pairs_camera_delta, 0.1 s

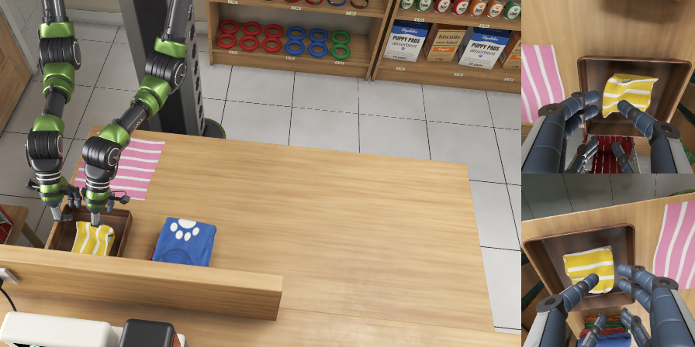R -554 107 1392, 9 55 83, 16 -83 54, 25, tips 0 -22 146, 12 21 147, -12 21 147. L -459 120 1389, -15 52 84, -16 83 -54, 25, tips 0 22 146, 12 -21 147, -12 -21 147. Base. Camera 1356, 4 -56 -83

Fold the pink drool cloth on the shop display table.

R: position x=-1 y=-1 z=+1 rotation rx=-0.1 ry=+0.0 rz=+0.0 grip=+1 thumb thumb_x=+0 thumb_y=+1 thumb_z=+0 index index_x=+0 index_y=+0 index_z=+0 middle middle_x=+0 middle_y=+0 middle_z=+0 | L: position x=+1 y=-1 z=+1 grip=+1 thumb thumb_x=+0 thumb_y=+0 thumb_z=+0 middle middle_x=+0 middle_y=+1 middle_z=+0 | base forward=+0 left=+0 turn_left=+0.0
